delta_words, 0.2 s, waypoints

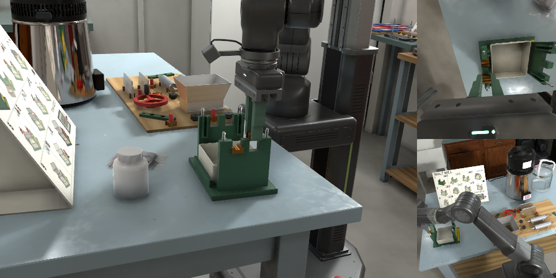R 91 300 814, 0 100 0, -28 0 96, 19. Base. Camera 1256, 1 36 93, 100 -3 0

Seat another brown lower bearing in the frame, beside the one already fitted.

R down 6 tipaway 0 close 19 B500500500
